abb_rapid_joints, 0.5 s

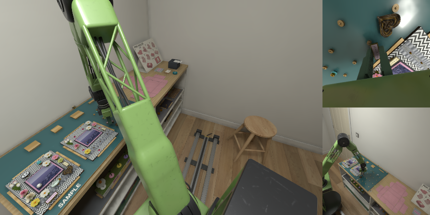R joints 11 32 125 0 23 -80, 673 -118 26, -1 0 -100, -94 35 1, 17. Torso joints 538. Base. Camera -2 131 671, 52 -58 -63, -74 -67 0
MoveAbsJ [10.8,32.3,125.5,-0.4,22.5,-79.7], vmax, fine, tool0;
g_MoveTo 17.0;
Set_torso [538.1];
Set_base [0.0,0.0,0.0];

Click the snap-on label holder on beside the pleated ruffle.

MoveAbsJ [7.8,28.2,129.1,-0.6,22.9,-41.8], vmax, fine, tool0;
g_MoveTo 11.0;
Set_base [0.0,0.1,0.0];
